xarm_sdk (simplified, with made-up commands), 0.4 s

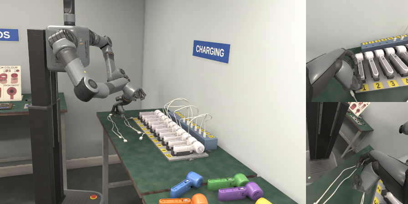R 330 15 80, -1 -2 -100, -66 75 -1, 9, tips 17 29 108, 26 64 109, 6 44 75, -13 40 67. L 429 236 139, 23 -35 -91, -81 -58 2, 16, tips 17 -24 108, 26 -68 109, 6 -44 75, -13 -40 66. Base. Camera 601 -1619 627, -4 97 -25, 100 5 5
right.set_servo_cartesian([330.0, 15.2, 80.3, -179.6, -1.0, -139.0])
right.set_gripper_position(77)
right.move_thumb(17.3, 28.8, 107.7)
right.move_index(25.5, 64.0, 109.1)
right.move_middle(5.6, 44.0, 75.1)
right.move_ring(-13.1, 40.1, 66.7)
left.set_servo_cartesian([429.0, 235.9, 139.2, 178.7, -24.6, -53.8])
left.set_gripper_position(137)
left.move_thumb(17.1, -24.0, 107.7)
left.move_index(25.9, -68.3, 109.0)
left.move_middle(5.6, -43.6, 74.8)
left.move_ring(-13.1, -40.0, 66.3)
base.move(0.0, 0.0, 0.0)

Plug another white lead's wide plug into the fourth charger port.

right.set_servo_cartesian([297.0, 27.4, 50.6, -179.9, -0.3, -134.3])
right.set_gripper_position(78)
right.move_thumb(17.4, 28.7, 107.7)
right.move_index(25.3, 64.1, 109.1)
right.move_middle(5.6, 44.1, 74.8)
right.move_ring(-13.2, 40.6, 66.7)
left.set_servo_cartesian([429.4, 236.9, 139.0, 178.7, -24.6, -53.8])
left.set_gripper_position(138)
left.move_thumb(17.0, -23.6, 107.7)
left.move_index(25.7, -68.4, 108.9)
left.move_middle(5.6, -43.7, 74.3)
left.move_ring(-13.3, -40.1, 66.1)
